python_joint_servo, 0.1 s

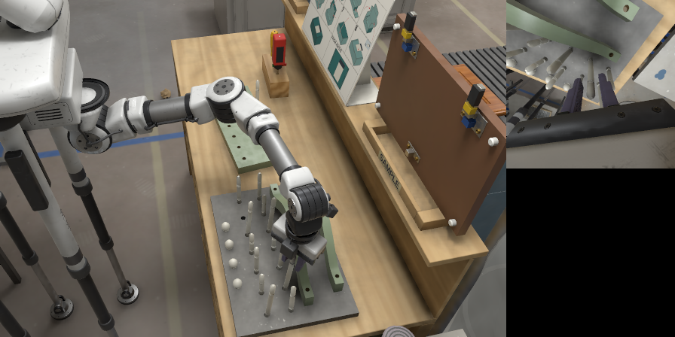R joints 6 104 95 75 72 93 61, 662 -407 158, -6 7 -100, 62 -78 -9, 28. Torso joints 631. Camera 448 -966 1079, 15 68 -72, 98 -21 0
arm.servo_j([0.108, 1.823, 1.659, 1.317, 1.260, 1.627, 1.058])
arm.gripper.move(0.028)
torso.move(0.631)

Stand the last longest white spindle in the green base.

arm.servo_j([0.106, 1.823, 1.658, 1.321, 1.260, 1.627, 1.055])
arm.gripper.move(0.000)
